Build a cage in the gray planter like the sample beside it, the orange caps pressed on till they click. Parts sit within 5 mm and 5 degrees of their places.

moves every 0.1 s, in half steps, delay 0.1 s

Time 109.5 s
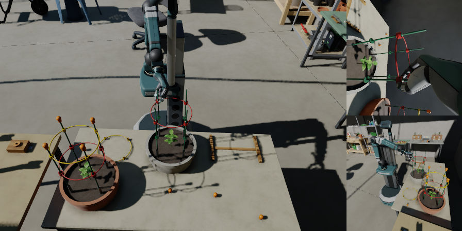C546 R483722497465579450568485428007t515532624i515563625m507545563e467651623

R500584500
R500586500
R502578500
R502560502
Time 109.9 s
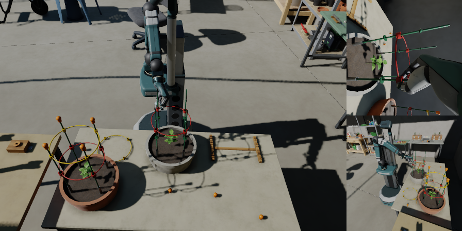C546 R483739497464579450568485428007t515532624i515563625m507545563e468652615

R502544502
R500526502
R500514500
hold
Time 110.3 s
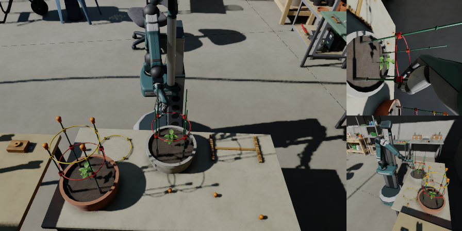C546 R483749497465579450568485428007t515532624i515563625m507545563e469652608

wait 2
Rt503509498i501490497
Rt501503499i500496499
Rt500499500i500501500
Rt500497500i500503500
Rt500495500i500505500
Rt500492500i500507500m500500503
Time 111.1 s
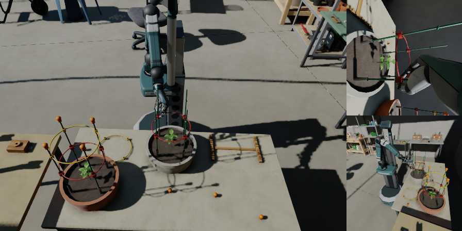C546 R483749497465579450568485428010t515530624i515565625m507545563e470652608

Ri500505500m500498507
Rm500499508
Rm499499507
Rt501500500m499500505
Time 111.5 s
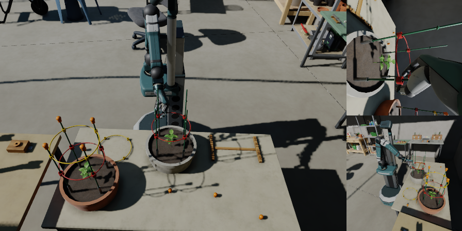C546 R483749497465579450568485428019t514523624i515571625m507543569e470652608

Rm500500502
Rm500500502
hold
R500498502
R509480514500498500500
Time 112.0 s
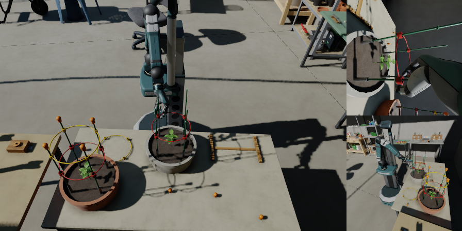C546 R483749497465579450568485428019t515523624i515571625m506543574e470652608

R518460529500494500500
R520448541502494500500
R517452547504496498500
R495480558514506493500
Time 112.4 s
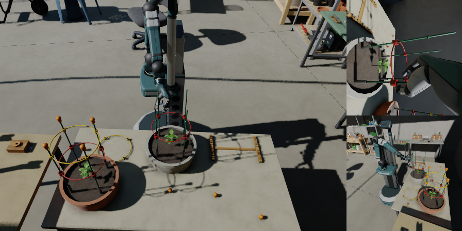C546 R486741503466579449570485430019t515523624i515571625m506543574e468651617

R467512566524516491500
R447532559527524489500
R438538543525530489500
R429538528523534489500
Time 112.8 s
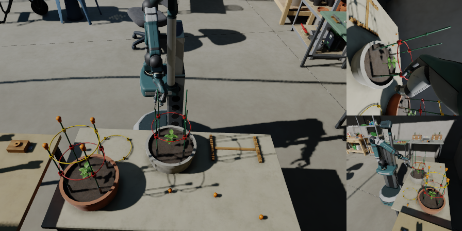C546 R479744515467588466560491421019t515523624i515571625m506543574e467652628

R423536516521534489500
R418532504517536489500
R416528497513538489500
R409528489511538489500
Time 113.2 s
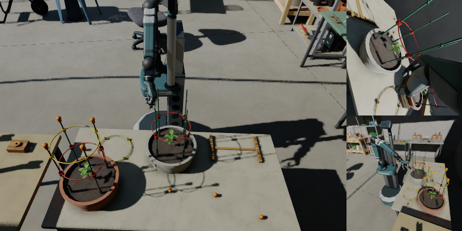C546 R465752519470594486538499408019t515523624i515571625m506543574e468652625

R405526481509538489500
R398524473505538490500
R394524470503540490500
R388524466499540490500
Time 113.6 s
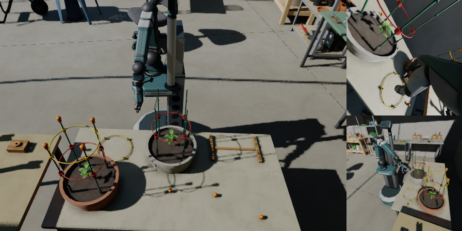C546 R447757516476597499512502401019t515523624i515571625m506543574e467652615

R384522462498538492500
R382522462496538492500
R382524462494536492500
R380526464492536492500
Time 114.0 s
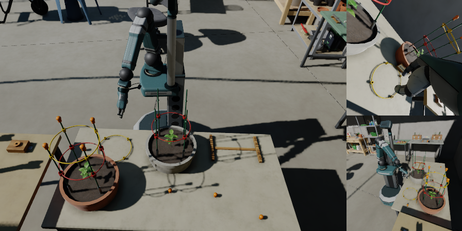C546 R425762508484599504485501401019t515523624i515571625m506543574e460654602

R380526468492534492500
R380528472490534495500
R382530474488534495500
R381532480488534495500
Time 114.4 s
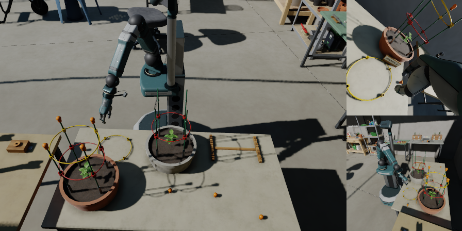C546 R402768502490599502461498408019t515523624i515571625m506543574e450659590

R381534486488534493500
R381538490490534493500
R384540494490534493500
R390538498490532493500
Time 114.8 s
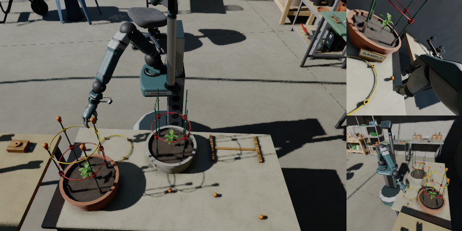C546 R379775499496600496440495420019t515523624i515571625m506543574e438667581

R402532501492528492500
R434520502496518494500
hold
hold
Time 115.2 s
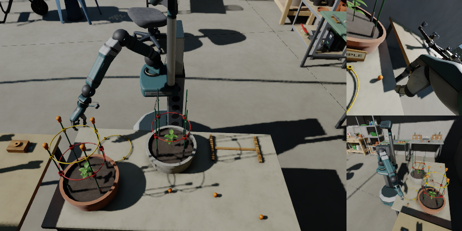C546 R363781499501600492427496431019t515523624i515571625m506543574e428675577

hold
R498500500
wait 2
R498500498
hold
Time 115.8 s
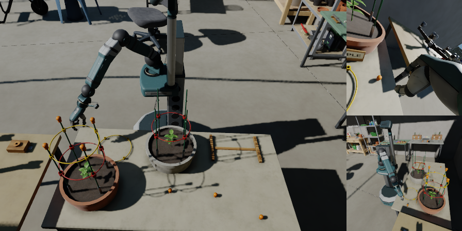C546 R363781499500600492427495431019t515523624i515571625m506543574e428676577

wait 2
Rt500499501i500501501m500500501
Rt500493502i501508502m500501507
Rt500481502i503519502m499510531
Rt500474500i506528499m497538547
Rt500473497i507525497m499557542
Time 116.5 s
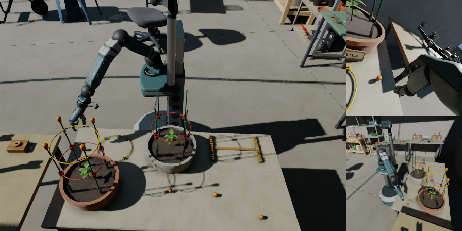C546 R362781498500600492427495431030t515516626i516579627m506543583e427676577

Rt500480497i506517497m501548522
Rm502532505
Rm502514500
hold
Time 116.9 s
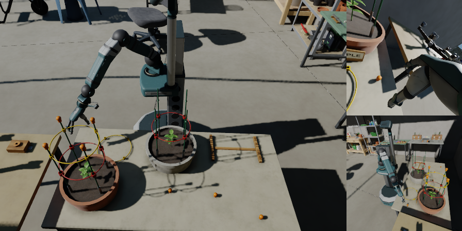C546 R362781498500600492427495431096t515489623i524606624m506599626e427676577

hold
B496500499
B489500497
B478500494
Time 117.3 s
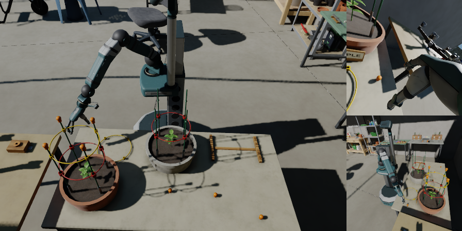C546 R362781499500600492427495431096t515487623i524606624m506606625e428676577

B468500491
B459500488
B451501486
B444501484
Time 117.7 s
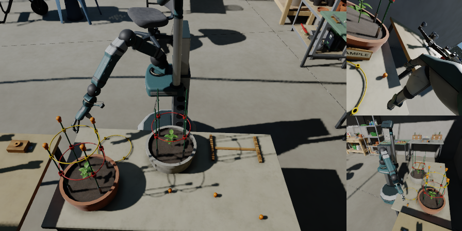C546 R372781501500600492426495433096t515487623i524606624m506606625e439676578

B437501483
B433501483
B429501481
B428501480
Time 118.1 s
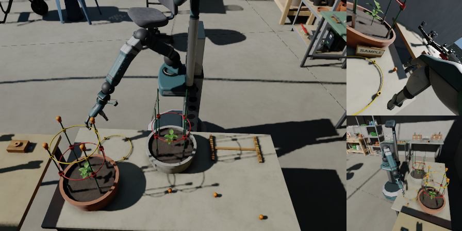C546 R391781508500600492423495437096t515487623i524606624m506606625e461676581

R500500502 B427502480
B428502480
R498500502 B430501482
R500498498 B434501484
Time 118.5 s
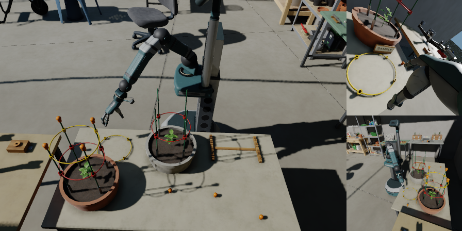C546 R414781514499600492419495441096t515487623i524606624m507606625e489676583

B439501483
B445501484
B453501488
B462501491
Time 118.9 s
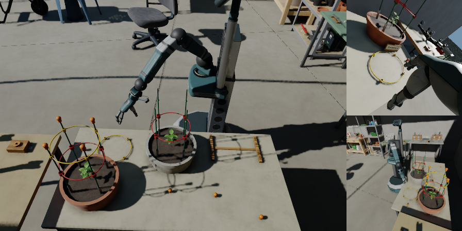C546 R435780518499600492417495445096t515487623i524606624m507606625e512676584

B471501493
B480500496
hold
hold
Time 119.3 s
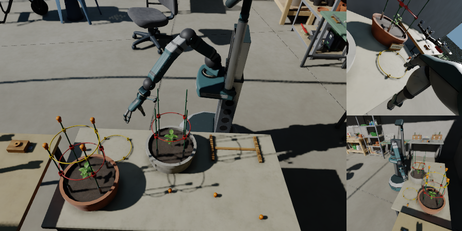C546 R445780520499600492415495447096t515487623i524606624m507606625e524676583

hold
hold
hold
hold
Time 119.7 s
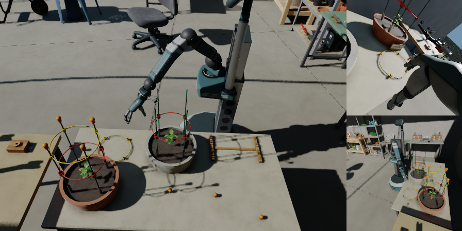C546 R446780519499600492415495447096t515487623i524606624m507606625e525676583

R477522481t500507502i500497501m500497500
R454544462t500517502i500488501m500488500
R439562449
R439564449498502500500t500512500i500488500m500488500
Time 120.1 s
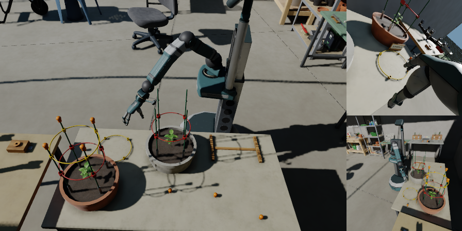C546 R441785516499600492415495447094t515493624i524602625m506602625e521681580

R454570460t500508499i500489500m500488500
R473572475t500510500i500488500m500488500
R487548489t500513500i500488500m500488500
R496520496t500512500i500489500m500488500
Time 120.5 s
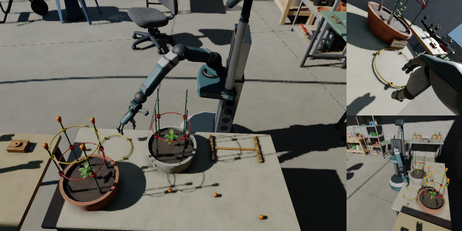C546 R432799508500600492415495448063t515508624i524586626m506586625e512697574

Rt500510500i500488500m500488500
R500500500500500500500t500509500i500488500m500488500
Rt500508500i500494500m500495500
Rt500503500i500495500m500494500
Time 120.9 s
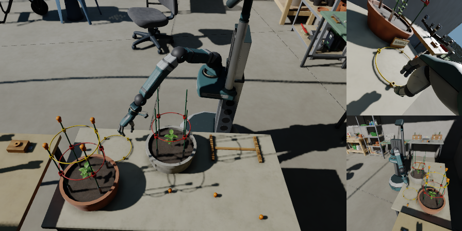C546 R431801507499600491415495448036t515521625i524572626m506572626e511699573

Ri500499500m500499500
Rt500503499i500496499m500496499
Rt500501500i500499500m500499500
Rt500505499i500497499m500497499
Rt501509498i499496499m500496499
R502500500t500501500i500500501m500500501
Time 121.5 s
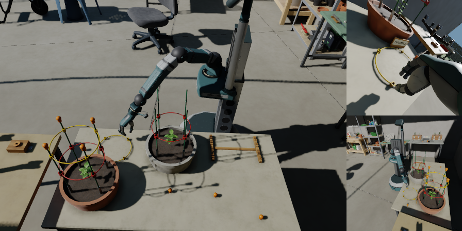C546 R431801507499600491415495448025t515527624i524566625m506566625e511699573

Ri500502501m500501501
hold
hold
R498522498
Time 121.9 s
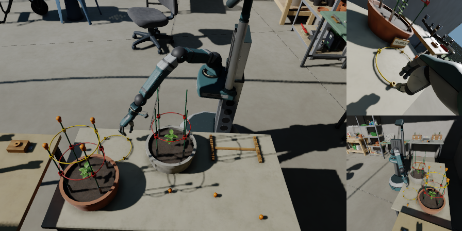C546 R431801507499600491415495447022t515529624i524566626m506566626e512699573

R496546496t500499500
R496556494
R498544494
R500536498
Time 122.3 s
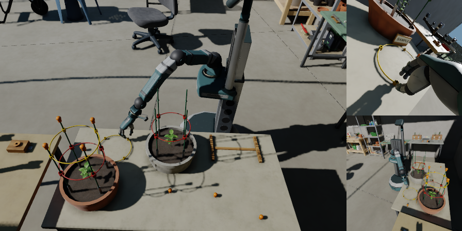C546 R431809506500600492415495447024t515528624i524567626m506566626e510704571

R500530498
R500518500
hold
R500502500t500505500i500494499m500494499
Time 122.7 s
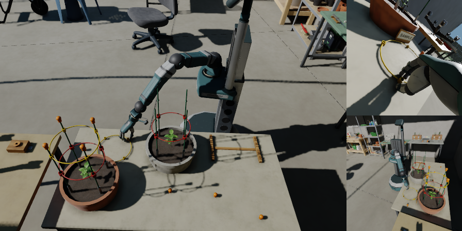C546 R431814506500600491415495447024t515527624i524567626m506566626e508709570

R500502500t500504500
Rt500505500i500494500m500494500
Rt500505500i500496500m500495500
Ri500496500m500496500
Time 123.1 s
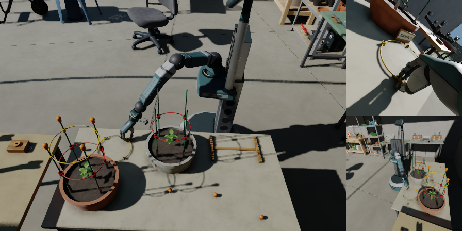C546 R431814506500600491415495447016t515530624i524561625m506560625e508709570

Rt500505500i500495500m500499500
Rt500505500i500496500m500501500
Rt500501500i500495500
Rt500503499i500499500m500499500
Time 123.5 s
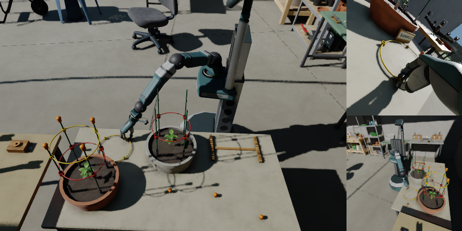C546 R431814506500600491415495447010t515533625i524557626m506559625e508709570

Rt500507498i499498499m500497499
Rt501512496i499496498m500495498
Rt501514496i499495498m500494498
hold
R500500500498500504500i499494498m499494498
R500500500496498506500
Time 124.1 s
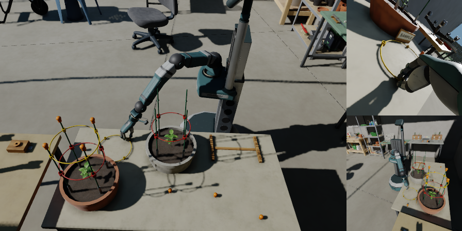C546 R431815506499600491415495447007t515535624i524556625m507557625e508709570

R502500502495498510500m499494497
R502500502491498515500
R502500504487498519500
R504500504485498521500
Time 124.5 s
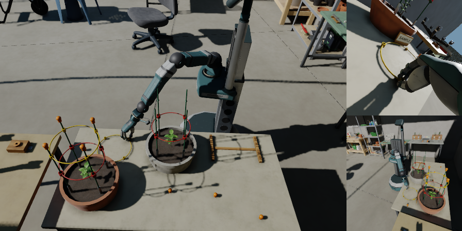C546 R431814506491599486417485447006t515535624i524555625m506558625e509707570

R504496504485498521500
R502492502487498521500
R500484502489498517500
R502474502493500510500
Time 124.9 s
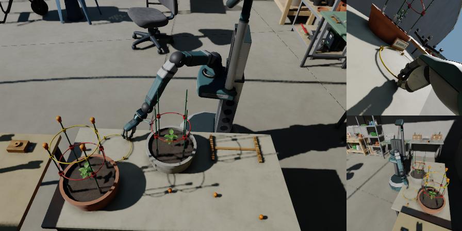C546 R431813506478595477421469448006t515536624i524555625m506558626e509706571

R502462502496500506500
R500452500
R500450500
R500454500
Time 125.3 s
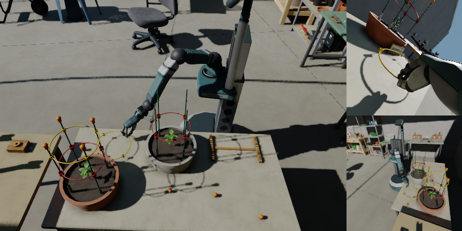C546 R431805506474593475422464449005t515537624i525555625m506559626e511701572

R500466500t501509497m500492496
R500478500
R500488500
hold
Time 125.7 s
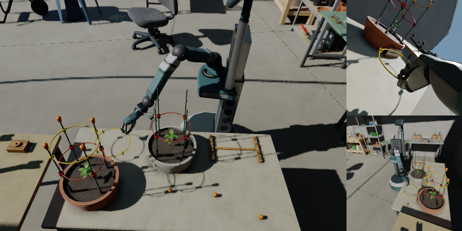C546 R431799506474593475422465448005t515537624i525555625m506559626e513696573

R500500500498500500500
hold
hold
R499462512500502500500
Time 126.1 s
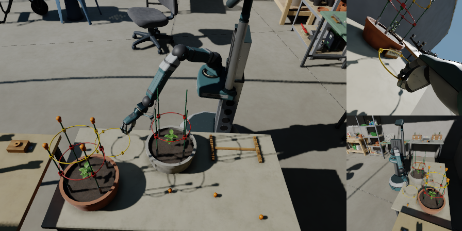C546 R431799506474593475422464449005t515537624i525555625m506559626e513696573

R499424526500504498500
R498402542498508494500
R497402552497512490500
R491402557499514488500
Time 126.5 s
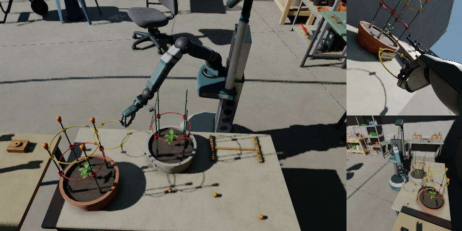C546 R431784512476594475419466453005t515537624i525555625m506559626e517687578

R491398555499514490500i498493497
R490396547497512490500
R488392539498512492500
R487388527498510492500
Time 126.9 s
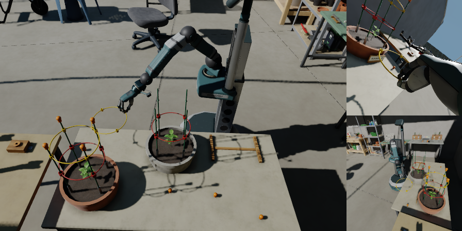C546 R429764522481595476412472461005t515537624i525555625m506559626e524674587

R487388515498508494500
R486388505498504496500
R486386499498502498500
R488386495
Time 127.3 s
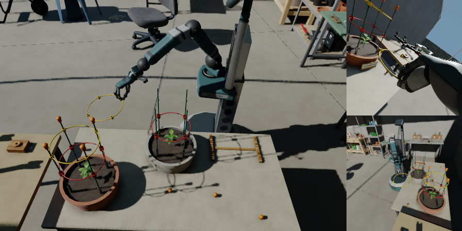C546 R427741525483595475410475465005t515537624i525555625m506559626e530667593

R488386493
R488388493t502508498m500491496
R488386493500498502500
R488386499502498502500
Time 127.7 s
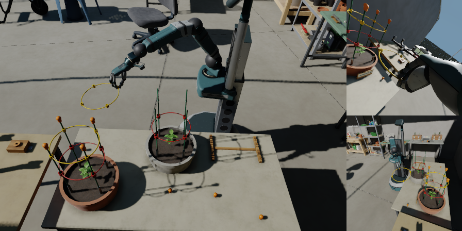C546 R424718524483595475409475466005t515536624i525555625m506559626e533665595

R488388505
R489388511502500500500
R491388515502502500500
R491396519t499510497
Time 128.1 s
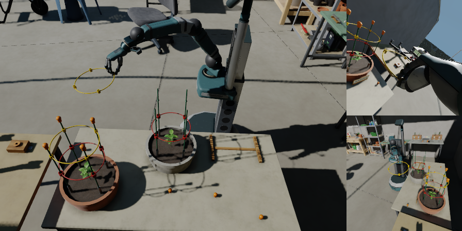C546 R422695525483596477410476465006t517535624i525555625m507557626e532666594

R491410519500502500500
R493446512500502500500
R496480504
hold
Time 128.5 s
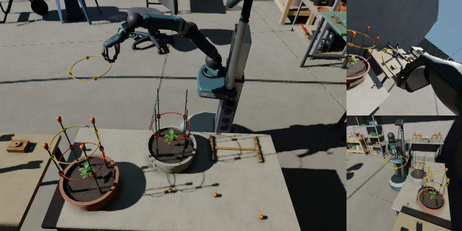C546 R421680528484596478409477466006t516535624i524555625m507557626e526670592

hold
R500498500 B497500501
B490500504
B478500507
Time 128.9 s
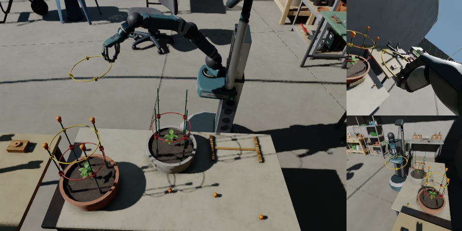C546 R421680527484596478409477466006t516535624i524555625m507558626e526670592

B466500511
B455500513
B447499516
B439499519
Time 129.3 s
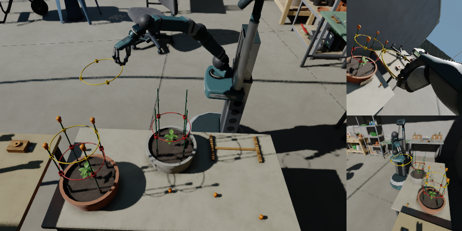C546 R439680520484596477410477463006t516535624i524555625m507558626e539671589

B434499521
R502498500 B431499521
B430499522
B431499522
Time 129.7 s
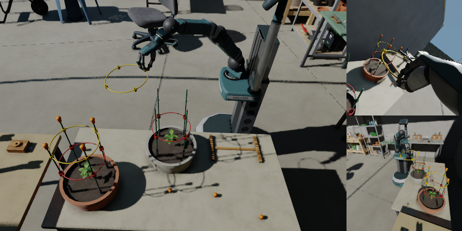C546 R472680508486596477413477458006t516535624i524555625m507558626e567671583

B434499521
B440499520
B447499517
R496500502 B456499514
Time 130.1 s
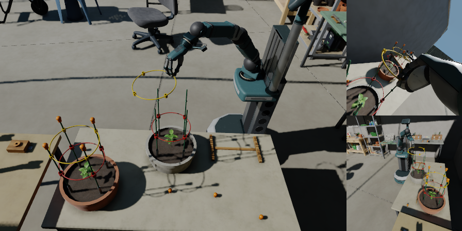C546 R505680498487596476415477453006t516535624i524555625m507558626e596671578

Rt498509497i498495498 B467499510
B478500506
hold
hold
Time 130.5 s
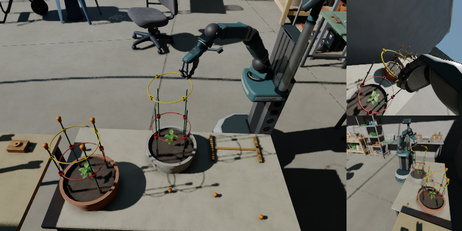C546 R520680495487596475416476450006t515535624i524555625m507558626e611671577

hold
hold
hold
hold
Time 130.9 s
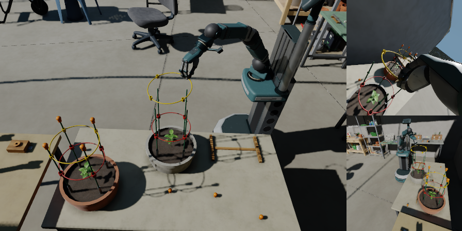C546 R520680494488596475416477450006t515535624i524555625m507558626e612671577

hold
R502502498
R504508496500498502500
R506516492502496502500
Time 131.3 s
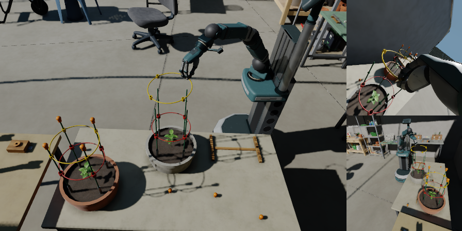C546 R520680494488596475416477450006t515535624i524555625m507558626e612671577

R509522489502494504500
R509526487502494504500
R509526487502494504500
R507520490502496502500
